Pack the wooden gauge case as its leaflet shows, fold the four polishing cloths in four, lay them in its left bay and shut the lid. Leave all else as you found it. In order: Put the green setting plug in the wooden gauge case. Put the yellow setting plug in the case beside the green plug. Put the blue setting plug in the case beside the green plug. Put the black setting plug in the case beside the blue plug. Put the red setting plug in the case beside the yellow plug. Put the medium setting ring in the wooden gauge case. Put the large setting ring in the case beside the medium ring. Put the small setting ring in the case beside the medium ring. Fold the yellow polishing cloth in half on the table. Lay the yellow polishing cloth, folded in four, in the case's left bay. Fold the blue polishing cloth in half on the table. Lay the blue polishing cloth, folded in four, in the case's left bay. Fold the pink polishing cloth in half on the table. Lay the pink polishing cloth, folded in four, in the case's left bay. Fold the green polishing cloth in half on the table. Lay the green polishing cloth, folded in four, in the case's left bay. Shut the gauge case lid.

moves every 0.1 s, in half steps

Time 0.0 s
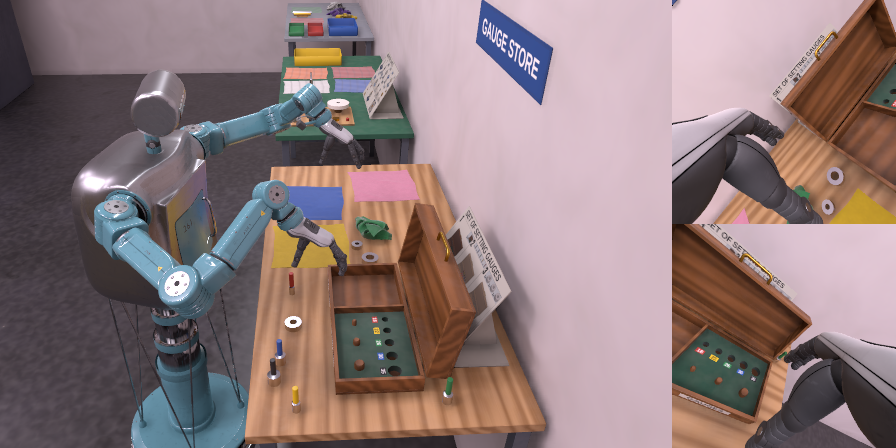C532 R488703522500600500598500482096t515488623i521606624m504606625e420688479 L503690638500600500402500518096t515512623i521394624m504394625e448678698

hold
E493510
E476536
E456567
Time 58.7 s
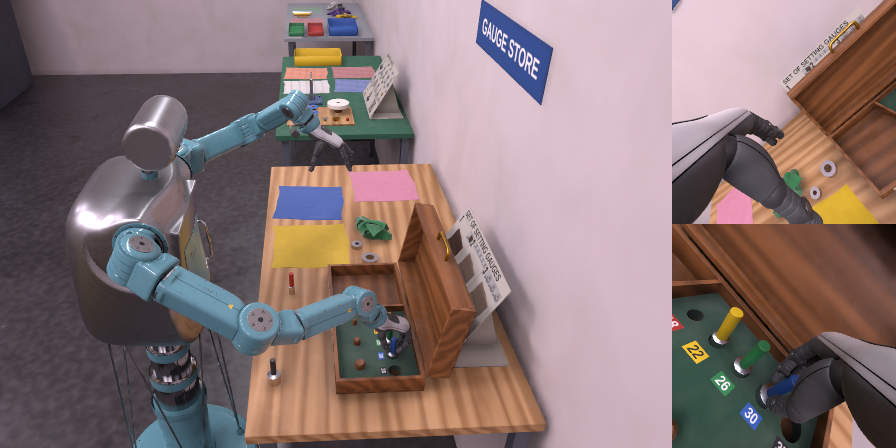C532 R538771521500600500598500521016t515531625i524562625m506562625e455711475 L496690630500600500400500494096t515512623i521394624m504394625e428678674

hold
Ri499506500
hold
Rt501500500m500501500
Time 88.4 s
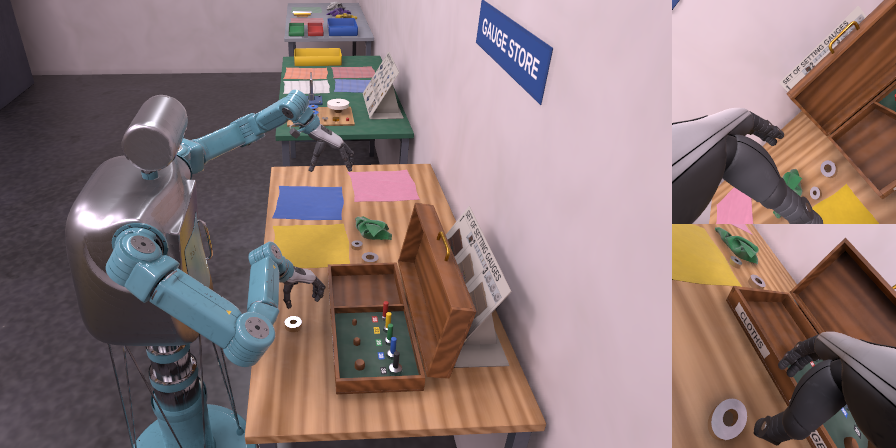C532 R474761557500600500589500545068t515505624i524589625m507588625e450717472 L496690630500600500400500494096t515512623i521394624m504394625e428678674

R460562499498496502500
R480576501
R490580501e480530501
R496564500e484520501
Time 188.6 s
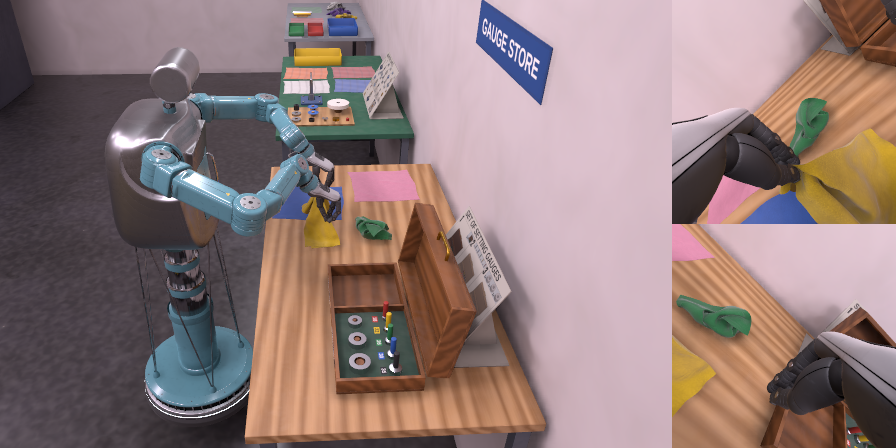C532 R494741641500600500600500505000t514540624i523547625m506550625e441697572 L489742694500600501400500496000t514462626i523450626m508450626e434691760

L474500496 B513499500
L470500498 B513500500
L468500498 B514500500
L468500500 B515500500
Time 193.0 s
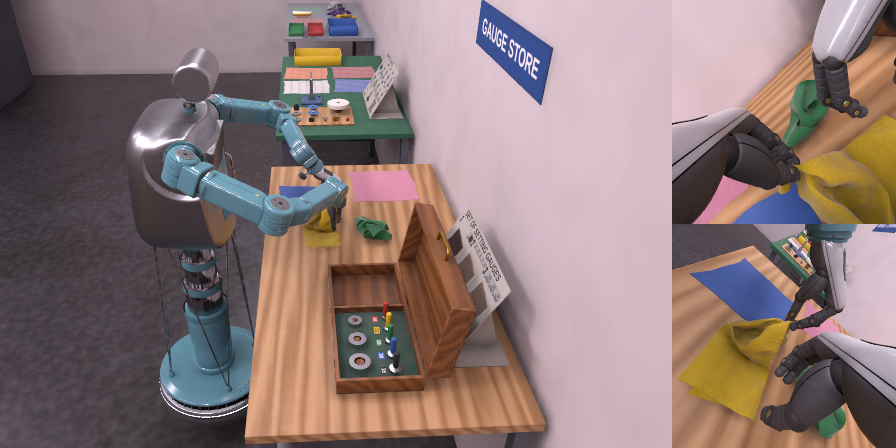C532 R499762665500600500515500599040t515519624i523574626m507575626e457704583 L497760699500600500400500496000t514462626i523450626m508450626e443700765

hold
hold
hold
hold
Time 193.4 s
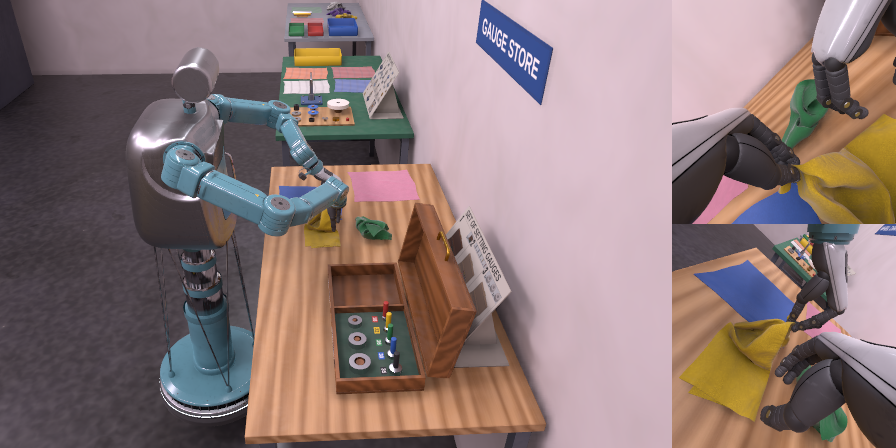C532 R499762665500600500513500599040t515519624i523574626m507575626e457704583 L497760699500600500400500496000t514462626i523450626m508450626e443700765

hold
hold
R500500502t500501500i500499500m500499500
R502508506500496500500
R501520512500494500500
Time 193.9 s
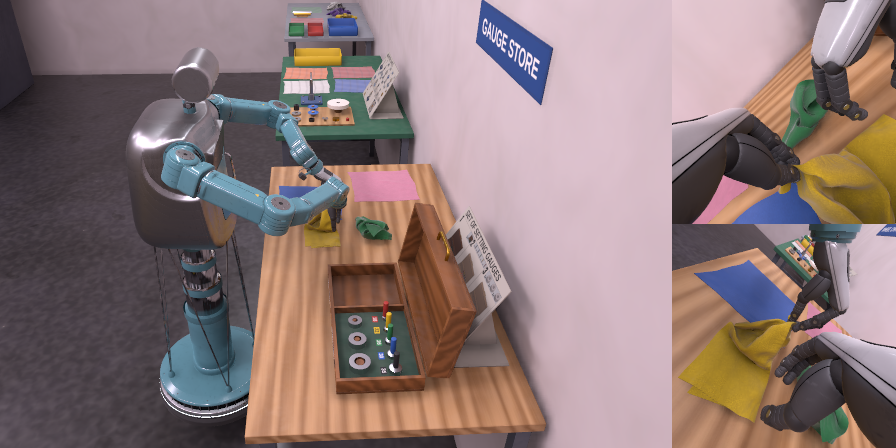C532 R500764665500600500512500599039t515520624i523573626m507574626e457705584 L497760699500600500400500496000t514462626i523450626m508450626e443700765

R503532518500492500500
R503538520500490500500e504512534
R503542518500490500500
R503544514500494498500
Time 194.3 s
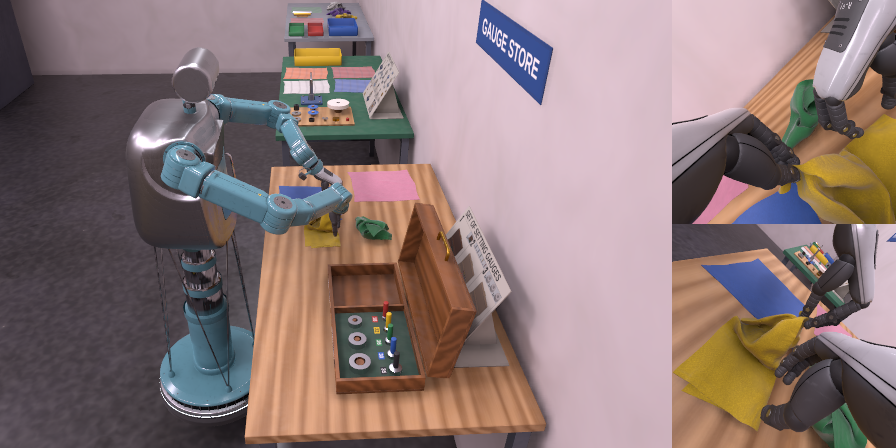C532 R500772669500600500505500600039t515520624i523573626m507574626e458708591 L497760699500600500400500496000t514462626i523450626m508450626e443700765

R502546508
R500544502498498500500
R500536500
R500522500500500500500
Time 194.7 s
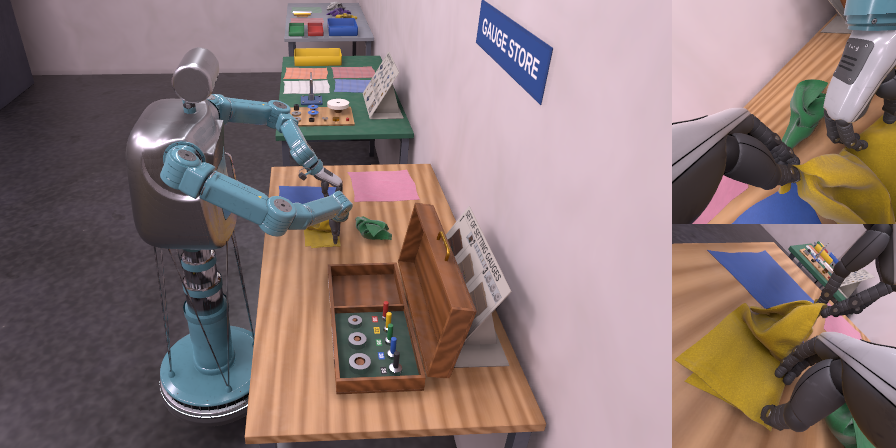C532 R500780670500600499504501600039t515520624i523573626m507574626e457712595 L497760699500600500400500496000t514462626i523450626m508450626e443700765

R500510500
R500504500
hold
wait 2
R500502500
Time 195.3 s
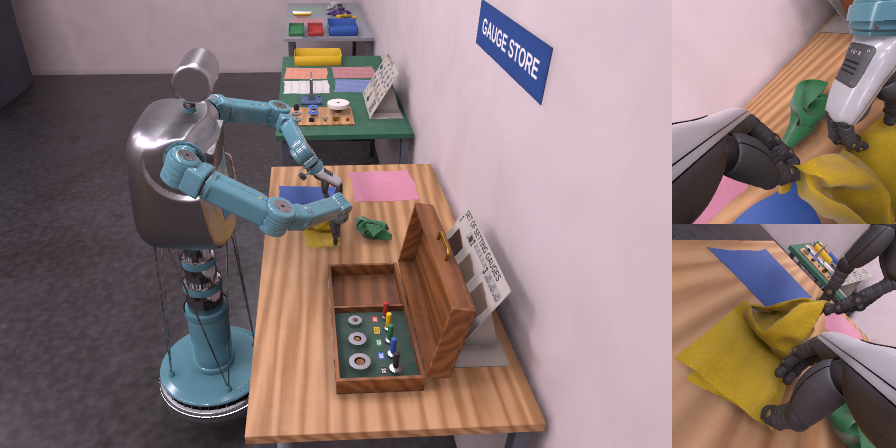C532 R500781670500600500505500600039t515520624i523573626m507574626e456713595 L497760699500600500400500496000t514462626i523450626m508450626e443700765

R500504500
R500506500
R500506500
hold
R500506500i501500500
hold
Rt500503500i500497500m500497500
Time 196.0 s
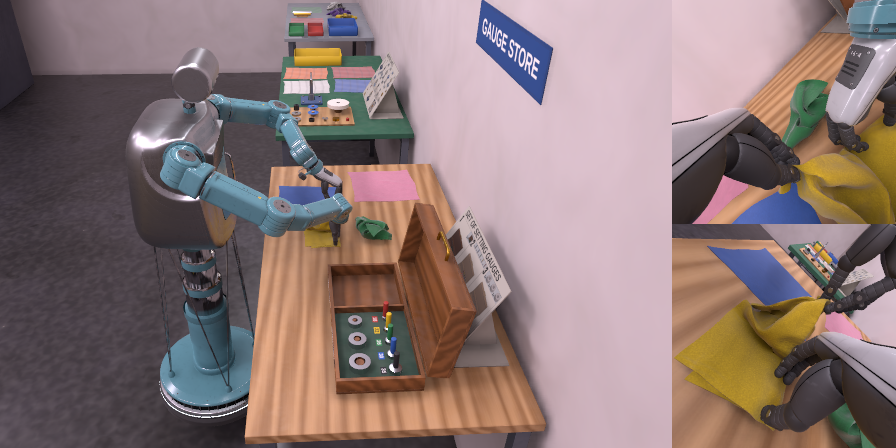C532 R500781670500600500505500600038t515520624i524573625m507573626e456713596 L497760699500600500400500496000t514462626i523450626m508450626e443700765

Rt500505500i500495500m500494500
Ri500495500
Rt500505500i500495500m500494500 L502500500
Rt500505500i500495500m500494500
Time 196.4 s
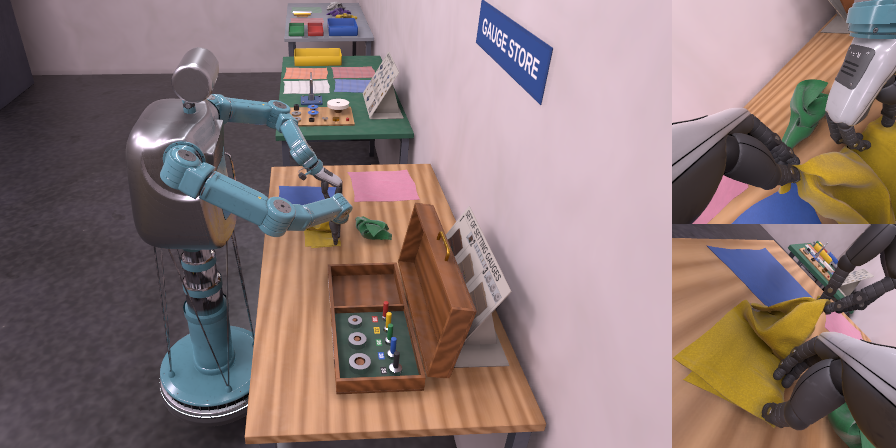C532 R500781670500600500505500600031t515523625i524568625m507568626e456713596 L497760699500600500400500496000t514462626i523450626m508450626e443700765

Rt500505500i500495500m500494500
Rt500506500i500494500m500494500
Rt500506500i500494500m500494500
Rt500506500i500494500m500494500
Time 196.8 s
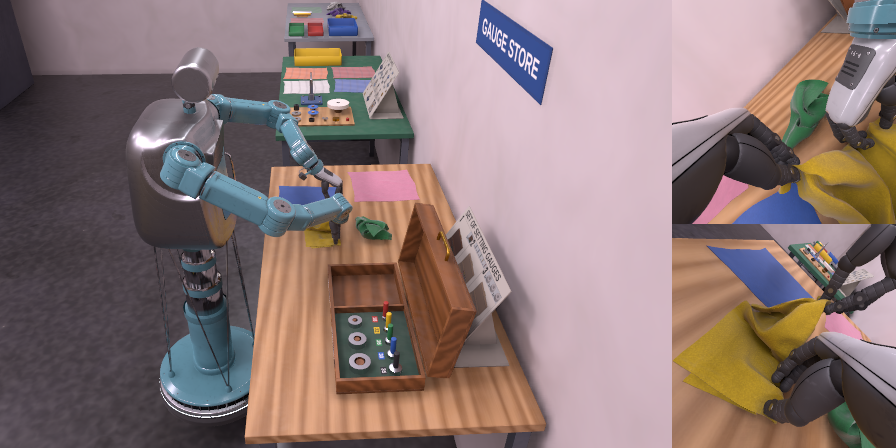C532 R500781670500600500505500600019t515527625i524562626m507561626e456713596 L497760699500600500400500496000t514462626i523450626m508450626e443700765

Rt500506500i500494500m500494500
Rt500507499i500493499m500493499
Rt500507499i500493499m499493499
R498506498t500503499i500493499m499492499
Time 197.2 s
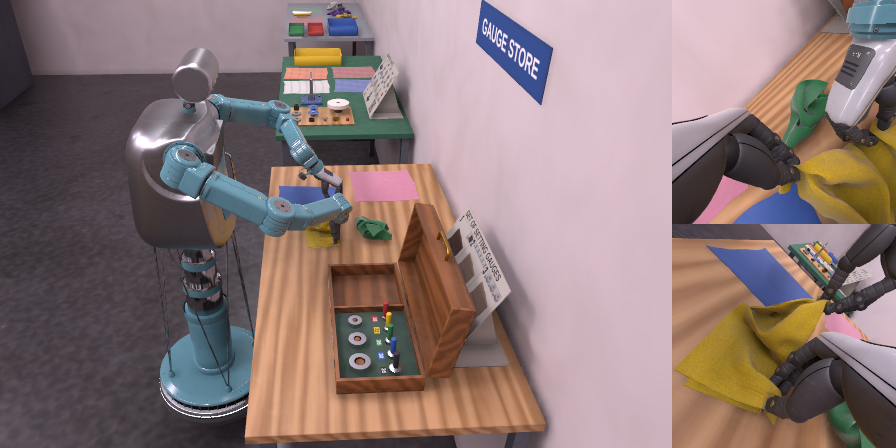C532 R500781670500600500505500600010t515530625i524555625m507556627e456713596 L497760699500600500400500496000t514462626i523450626m508450626e443700765

Rm499498499
Ri499495500
Ri499495499m500499498
Ri499495499
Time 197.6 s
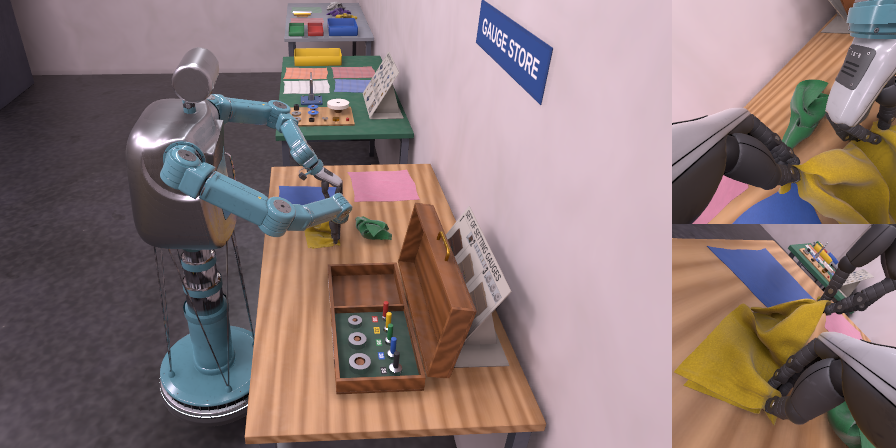C532 R500781670500600500505500600009t515530625i524552626m506556626e456713596 L497760699500600500400500496000t514462626i523450626m508450626e443700765

R500506498t501511497i498496498m500494497
Rt502519495i498494497m499490496
R500506498t502525492i497491496m499487494
hold
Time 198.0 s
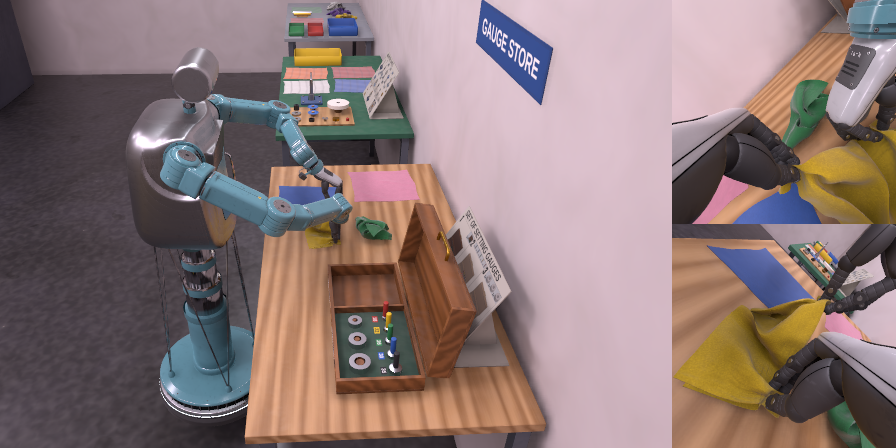C532 R500781670500600500505500600001t516534624i524548625m506551624e456713596 L497760699500600500400500496000t514462626i523450626m508450626e443700765

hold
Ri497491496
Rt501522492m498492496
Rm498491496
hold
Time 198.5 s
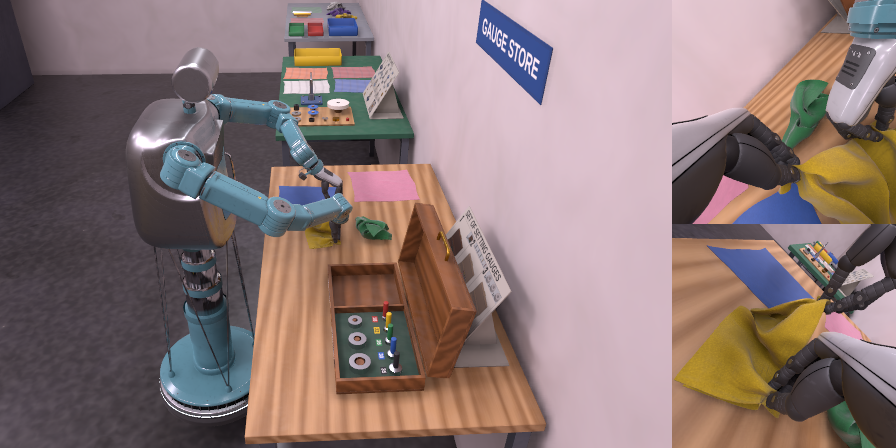C532 R500781670500600500505500600000t516534624i523548625m506550624e456713596 L497760699500600500400500496000t514462626i523450626m508450626e443700765

hold
Rt502522492
hold
R498504498 L500498500
R498492496 L500494498e504490498
R498476492 L500486496
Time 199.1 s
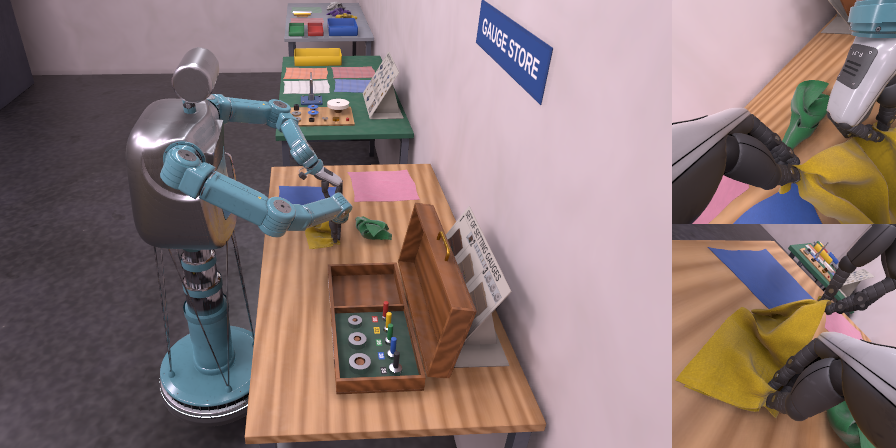C532 R500780670500600500504500600000t516535624i524549625m505549624e456713595 L497759699500600500400500496000t514462626i523450626m508450626e443699765

R499460484500504500500 L498480492
R498452474500508500500i497490496 L498478492
R496444464500508500500 L498478492
R494440458502508500500 L498476492
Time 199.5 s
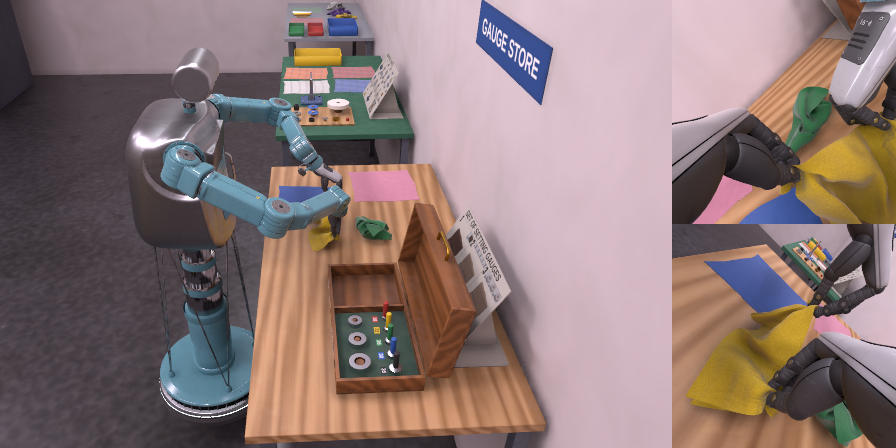C532 R500770664500600500509500600000t516535624i524549625m505548624e456708587 L496754697500600500400500496000t514462626i523450626m508450626e444697765

R494440458500510500500 L498474492
R494444460500510500500 L499472490
R494446464500510502500e495466454 L499470488
R496446466500510502500 L499468488
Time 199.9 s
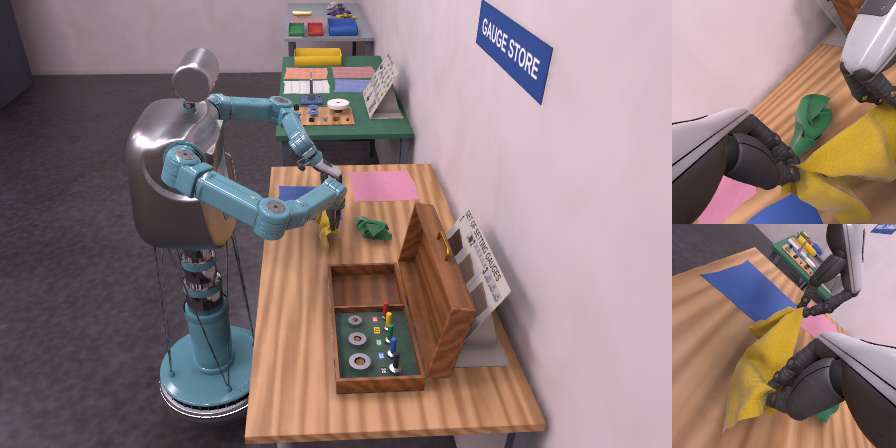C532 R498758655500600500517500599000t516535624i524549625m505548624e455702575 L496748695500600500400500496000t514462626i523450626m508450626e446695764

R498444466500510500500 L499470488
R498444466500510500500 L499472490
R496444468500510500500 L499474490
R498448470500510502500 L498476492e509480490
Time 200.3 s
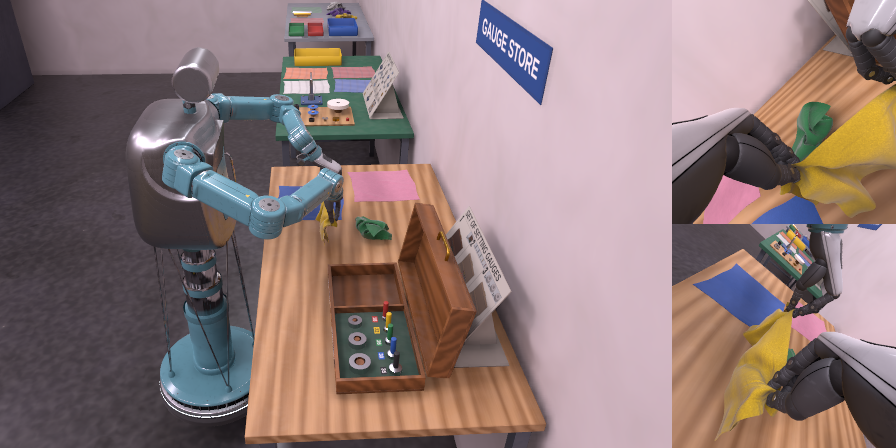C532 R498747650501600500523500597000t516536624i524549625m505549624e453696567 L496743693500600500400500496000t514462626i523450626m508450626e447693762

R499462476500508502500 L500482494e506484494
R499476484t502521492 L500490498
R500490492498502500500 L500496502
hold
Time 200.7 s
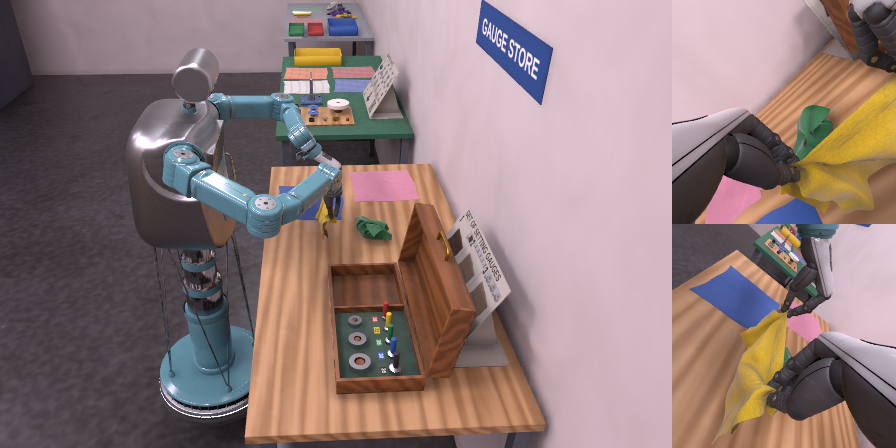C532 R497741646500600500527500596000t516536624i524549625m505550625e452693564 L496740692500600500400500496000t514462626i523450626m508450626e448690761

L502500504
hold
hold
hold
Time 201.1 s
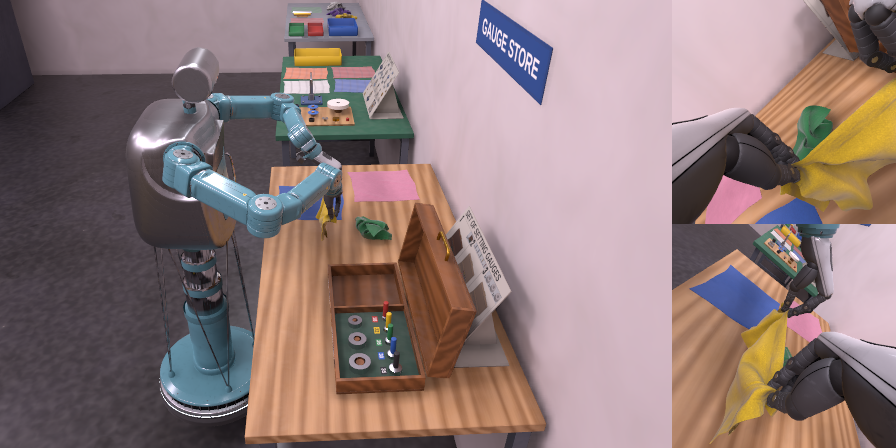C532 R497741646500600500527500596000t516536624i524549625m505550625e452693564 L496740692500600500400500496000t514462626i523450626m508450626e448690761

hold
hold
hold
R486504499 L486502503
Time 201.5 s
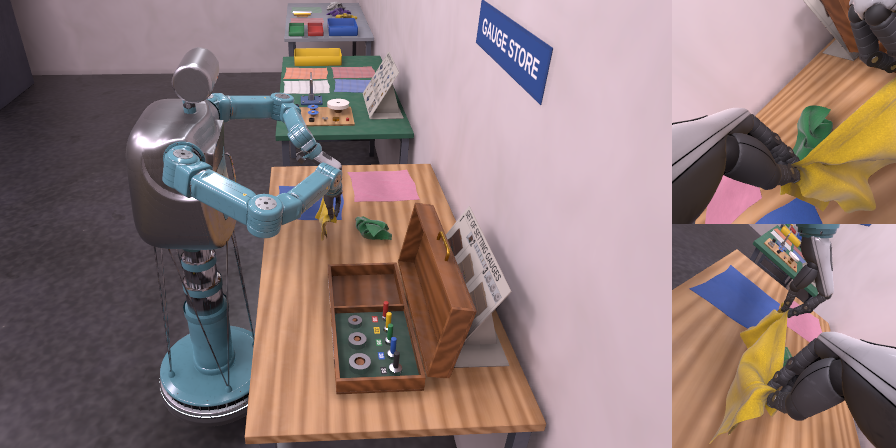C532 R497741646500600500527500596000t516536624i524549625m505550625e452693564 L496740692500600500400500496000t514462626i523450626m508450626e448690761

R470504498 L470504502
R452506495 L452506499502498500500
R442506495 L440506498
R436508494e480496471 L436506498
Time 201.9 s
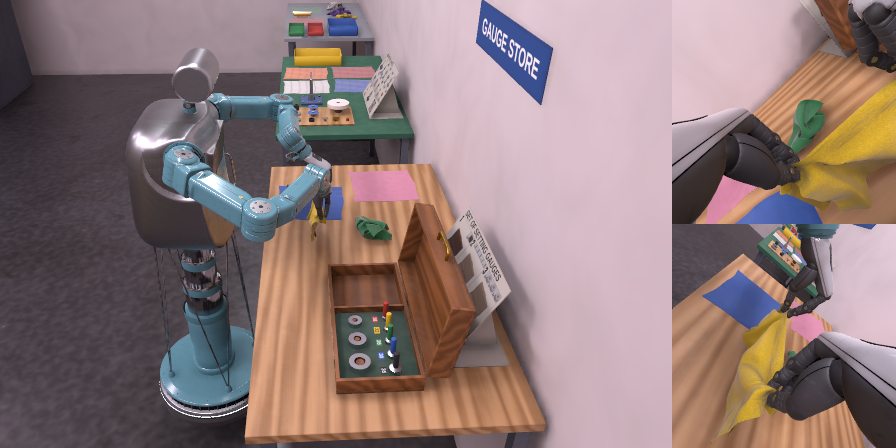C532 R487741646501600500527500596000t516536624i524549625m505550625e449693560 L485741691500600500400500496000t514462626i523450626m508450626e447692762

R434506496 L434506498
R434506496500500502500 L432508498e496506502
R434510496 L434510498e498506500
R448520497 L448518499
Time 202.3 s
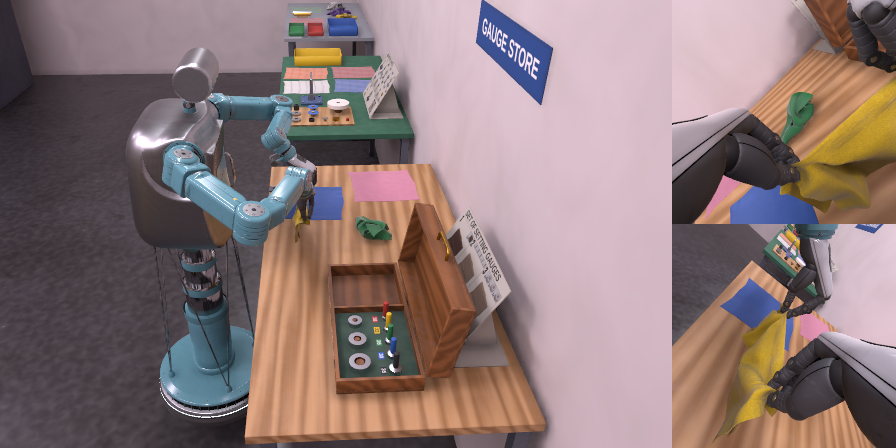C532 R473743645500600500527500596000t516536624i524549625m505550625e445693554 L472742690501600500400501496000t514462626i523450626m508450626e446693763

R468532498 L466530500
R498546498 L494544502
R518556499 L516556503500500502500
R530560500 L530560504
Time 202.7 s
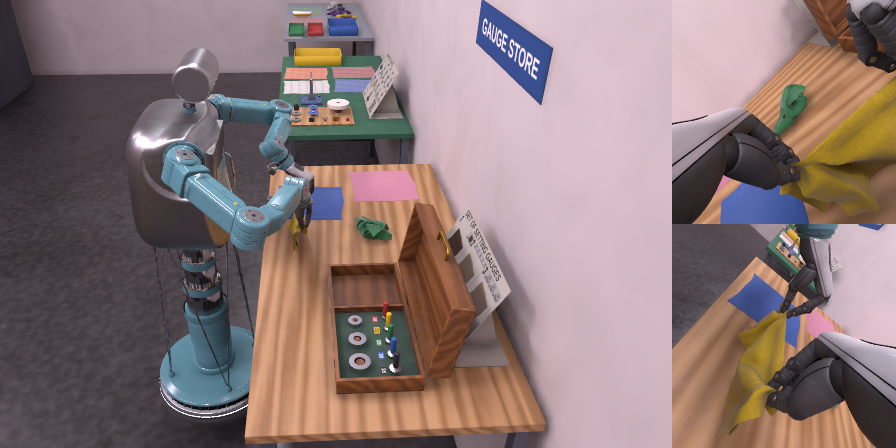C532 R473752645500600500527500596000t516536624i524549625m505550625e443697554 L472752690500600500400500495000t514462626i523450626m508450626e445698762

R536558502 L536558504
R538558502 L538556504e496516496
R538558500 L536556504e498514494
R538558500 L538556504
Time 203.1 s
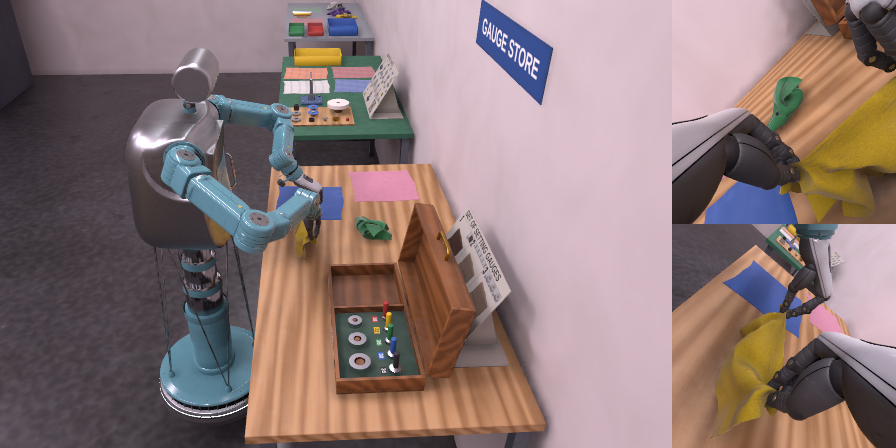C532 R481763646500600500527500596000t515536624i524549625m505550625e445702558 L479763690499600500400499495000t514462626i523450626m508450626e445702761

R538556500 L538556504
R542552500 L542550506
R548548501 L546546507
R554544501 L552542505
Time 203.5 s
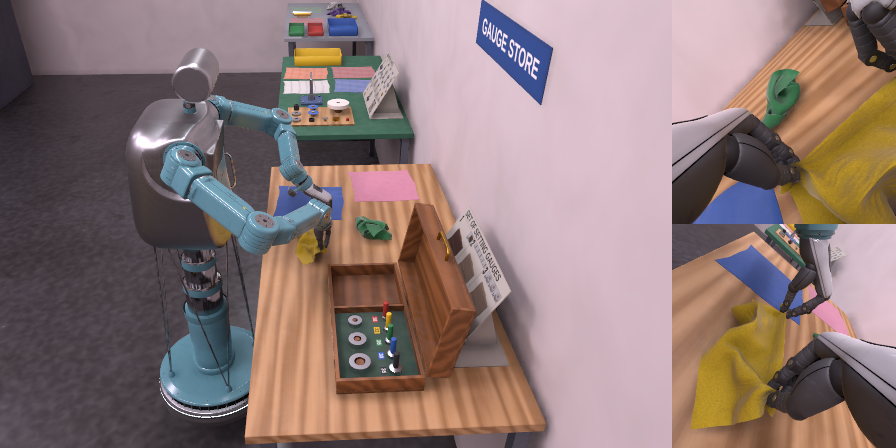C532 R490773646499600500527500596000t515536624i524549625m505550625e447706564 L488773691499600500400499495000t514462626i523450626m508450626e444706759

R558538501 L558538505
R558534501 L560532507e509502479
R556528501 L556526507
R544520501 L544518507
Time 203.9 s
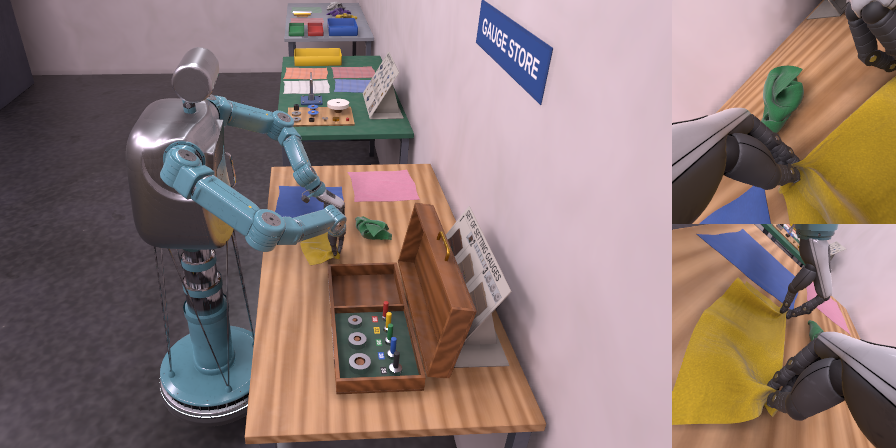C532 R502779647499600500527500596000t515536624i524549625m505550625e450710572 L500779691499600500400499495000t514462626i523450626m508450626e446707755

R530514500 L530512504
L514506503
R506504498
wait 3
Rt502518493i497492497m501493496 Lt503477491i498509496m497509495
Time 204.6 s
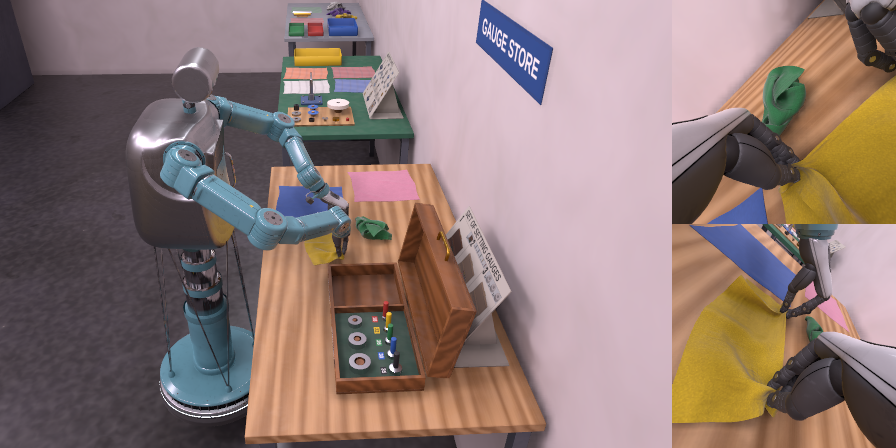C532 R504780647500600500527500596000t515536624i524549625m505550625e451711576 L503780691500600500400500495000t514462626i523450626m508450626e447708753

Rt501507497i500505501m501503499 Lt502491496i501496501m498498498
Rt500493500i500514501m501514500 Lt501508499i501486501m500486500
Rt500488501i501518501m500517501 Lt500515500i501483501m499486500
Rt499485501i500518500m500517501 Lt500518500i499484500m499483500
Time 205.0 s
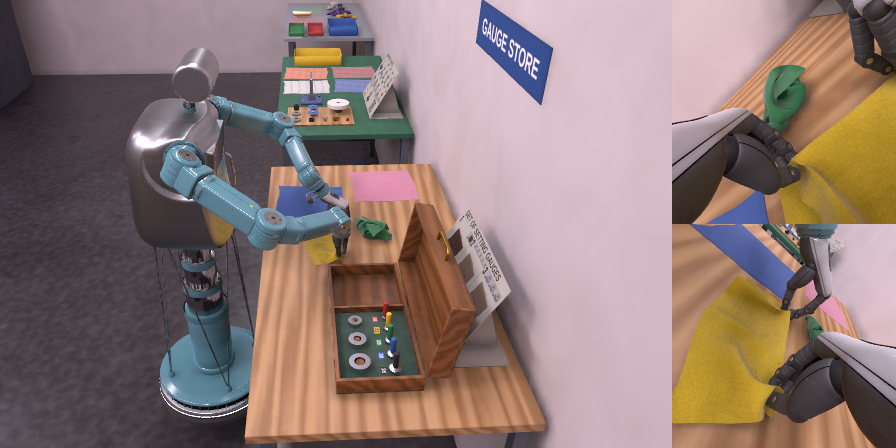C532 R504780646500600500527500596013t516532624i524558627m506561625e451711576 L503780692500600500400500495011t515466624i524439627m507439626e446708753

Rt499491501i500513500m500509501 Lt500511500i500490499m499491500
Rt500497500i500505499 Lt500503500i500497499
hold
Ri500499499 Lt500499500
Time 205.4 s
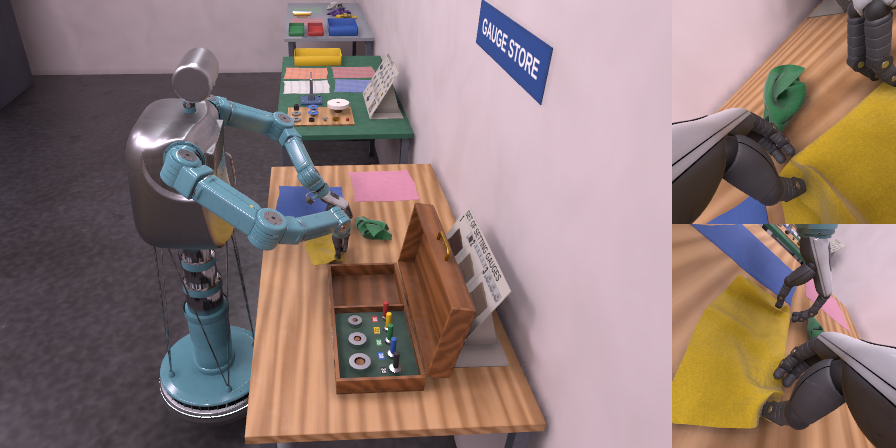C532 R504780646500600500527500596031t515524625i524570626m506570626e451711576 L503780692500600500400500495031t515476625i524430626m506430625e446708753

hold
R500494500 L502490500
R502482500e506484494 L502472500
R500468498t500495500i500505500m500504500 L502458504500506500500t500505500i500495500m500496500
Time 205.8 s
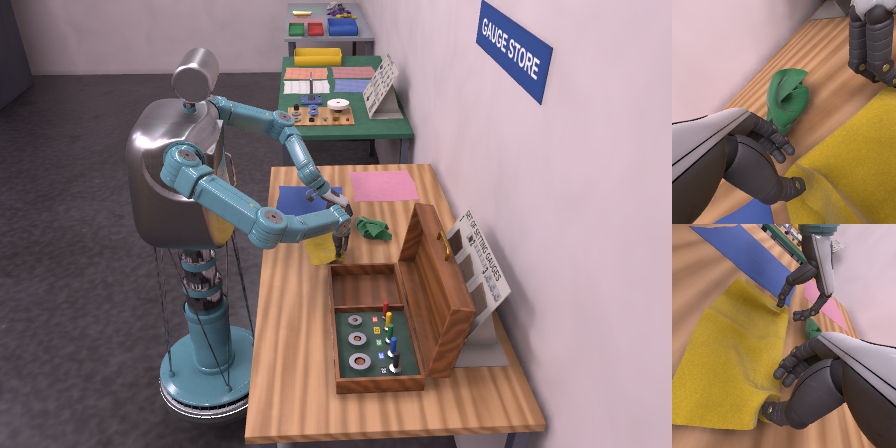C532 R505778646500600500527500596031t515524625i524569625m506570626e452710575 L503776692500600500400500496030t515475625i524431626m506430625e447707754

R496458496 L500454508500514500500m500495500
R491458489498502500500t500496500 L495458518500524500500
R481462483500506500500 L490462525500532500500e487462547
R471468474500508500500 L488470529500534500500e483462549
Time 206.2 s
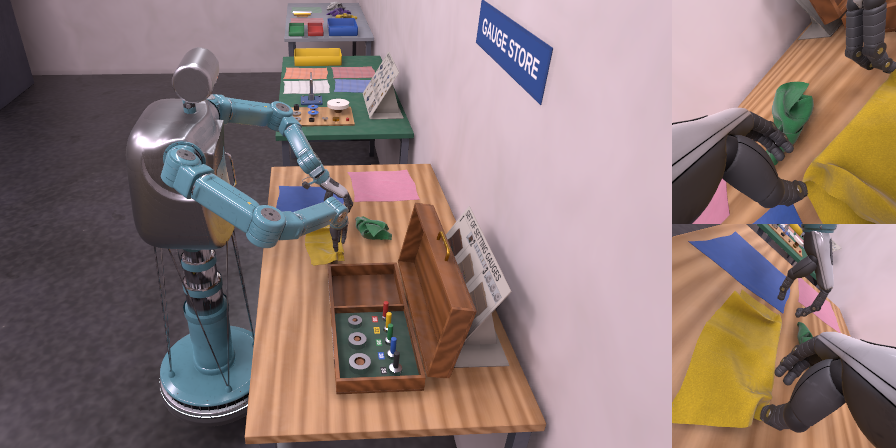C532 R502769644500600500530500595039t515520624i524574625m506574626e451705570 L502768696500600500401500514039t515480625i524426626m506426626e445700761

R466472470500510500500 L488472529500536500500
R466474468500512500500 L488476527500536500500
R466474468500512500500 L490476527500536500500
R466474468500510500500 L490478527500536502500
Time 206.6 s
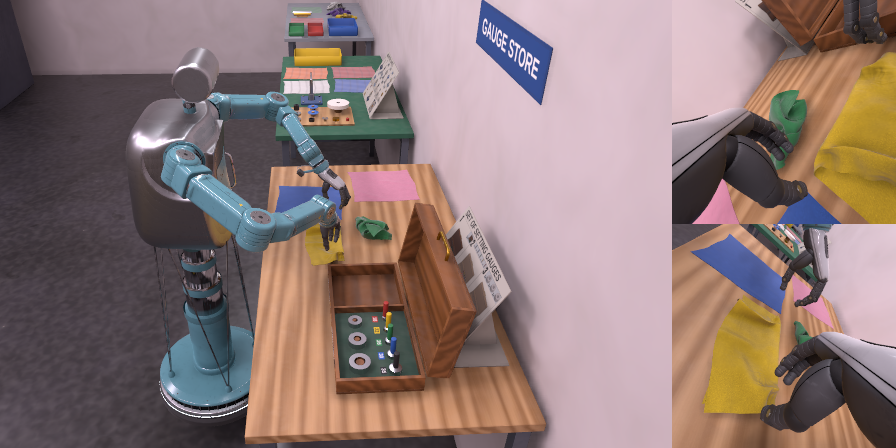C532 R494764637501600499538500593039t515520624i524574625m506574626e446701559 L499763702500600501408500540039t515480625i524426626m506426626e441694771

R464474468500510500500 L490478529500536502500
R464474468500510502500 L490478529500536500500
R464474468500510502500 L488476527500536500500
R470478472500508500500 L491480523500530500500e487466519
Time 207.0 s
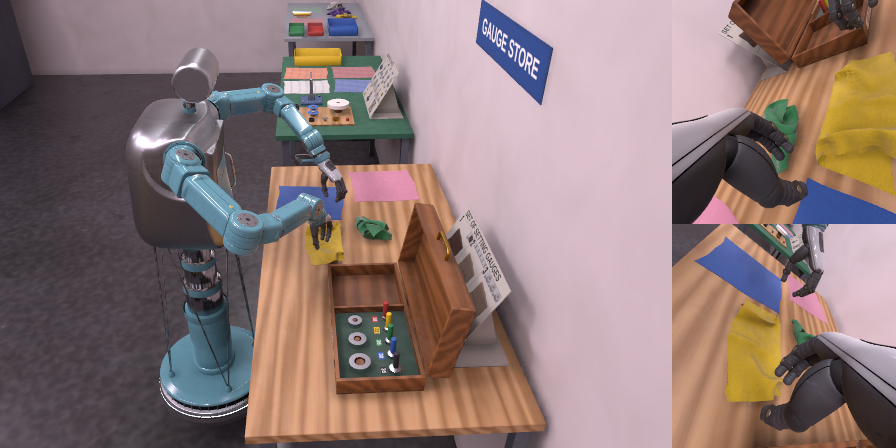C532 R487758630501600499544500590039t515520624i524574625m506574626e439697550 L497758708500600500421500562039t515480625i524426626m506426626e437687777

R479484481500506500500 L495486518500520500500
R491490489 L499492510500512500500
L500496504
R498500500
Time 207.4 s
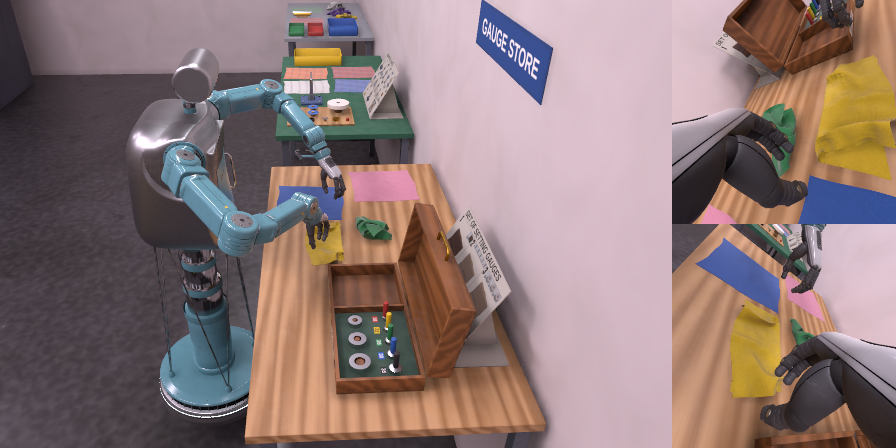C532 R485756628500600500546500589039t515520624i524574625m506574626e436696547 L497756710501600500426500568039t515480625i524426626m506426626e435684779

hold
hold
R499504516500496500500t500499500i500501500m500502500 L503504484500508502500t500501500i500499500m500499500
R498508534500488500500 L504508468500518502500
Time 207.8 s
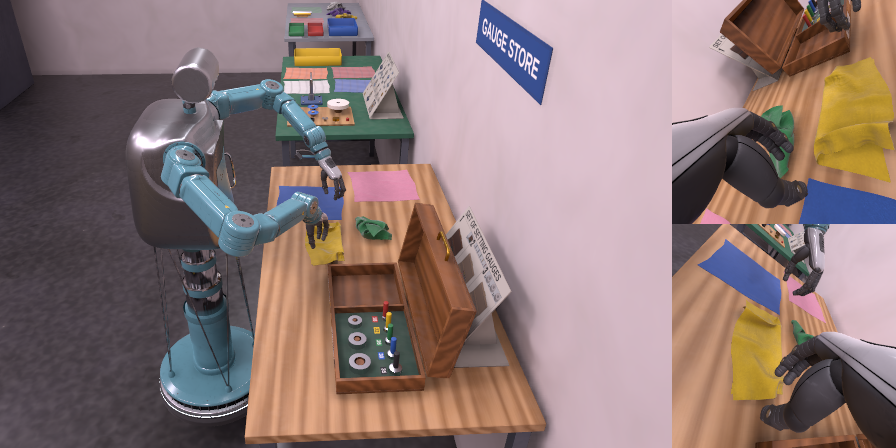C532 R484757630500600500545500589040t515520624i524574625m506574626e437696548 L497756709500600500428500569040t515480625i524426626m506425626e436684778

R495514550500480500500e532508534 L507512452500528500500
R492516562500476500500t500499500e538510542 L509514442500534500500t500501500
R492516570500474500500e539514548 L512516435500536500500
R492516570500474500500e539516552 L512516435500538500500
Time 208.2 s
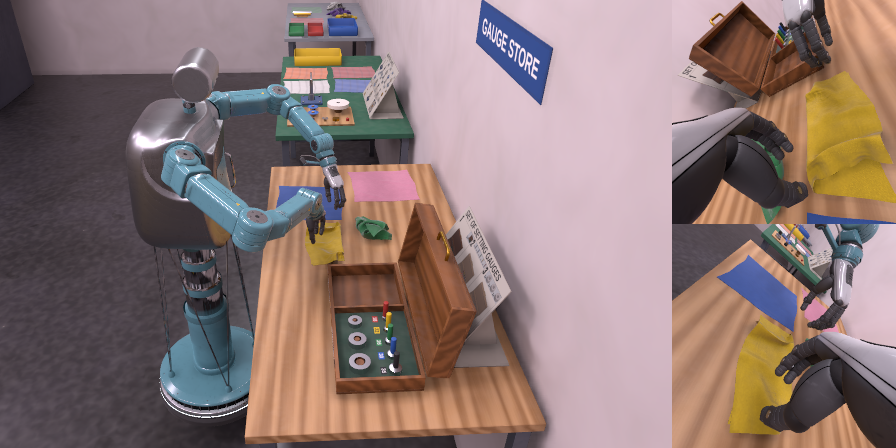C532 R483760642500600499530500595042t515519624i524575625m506576626e444699556 L498759697500600500445499584041t515481625i524425626m506425626e443686769

R492516570500474500500 L512514435500538500500
R492518568500474500500 L510516434498538500500
R492522568502476502500 L512516433498538500500
R492528564502478502500 L512520431500536500500
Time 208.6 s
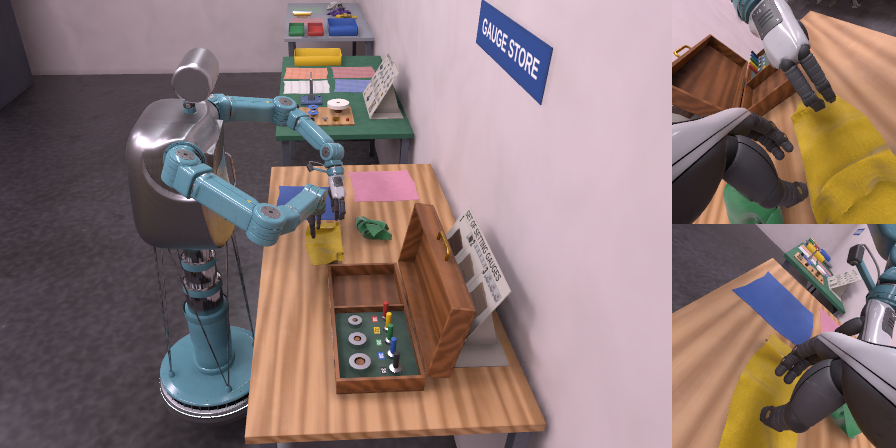C532 R481765658499600500510500600042t515518624i524575625m506576626e452703568 L501763681499600500473500596042t515482625i524425626m506425626e450693757

R495538556500486500500 L510528432500530498500
R497548544 L505540440500524498500
R498554532 L503558454
R499558520 L502570464500504500500
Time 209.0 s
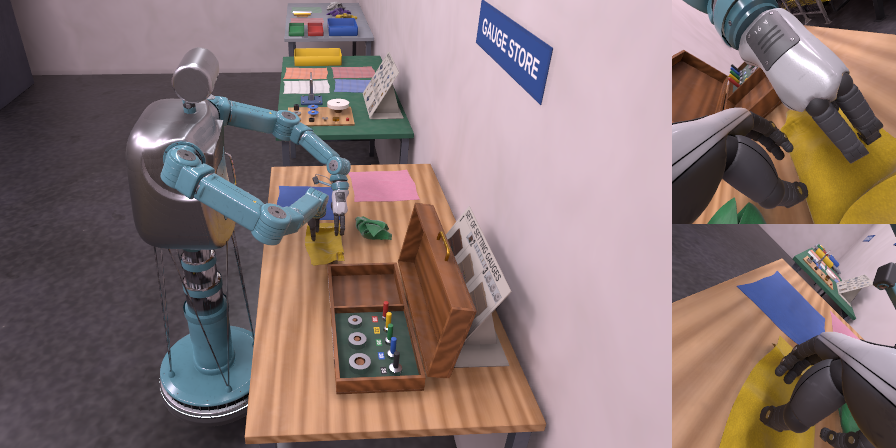C532 R481775667499600500505501600042t515518624i524575625m506576626e454709579 L502773670499600500487500599042t515482625i524425626m506425626e453701742

R500548508 L501562480e496532460
R500532502 L500542494
R500516500 L500522500
hold
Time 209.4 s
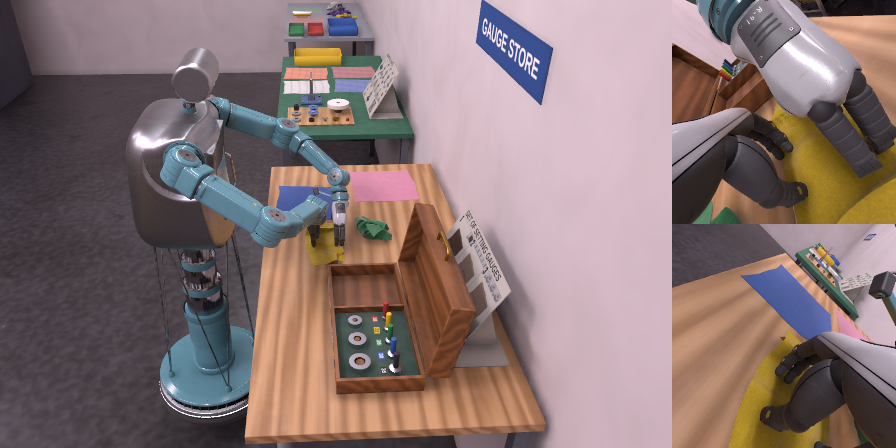C532 R481781667500600500505500600042t515518624i524575625m506576626e453713581 L502781668499600500487500599041t515482625i524425626m506425625e452707735

hold
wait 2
R500502500 L500502502
R500504500 L500506502
R500506500 L500508500
